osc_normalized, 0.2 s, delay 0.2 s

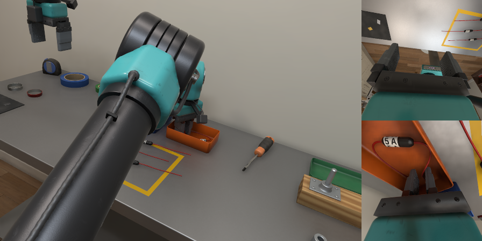R 785 -26 21, 0 0 -100, -90 43 -1, 18. L 607 330 253, 0 0 -100, 0 -100 0, 94. Camera 106 -329 467, 79 37 -48, 48 -87 12

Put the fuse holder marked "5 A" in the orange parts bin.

[-0.002, 0.002, 0.220, 0.000, 0.000, 0.000, 0.63, 0.000, 0.000, 0.000, 0.000, 0.000, 0.000, -1.00]
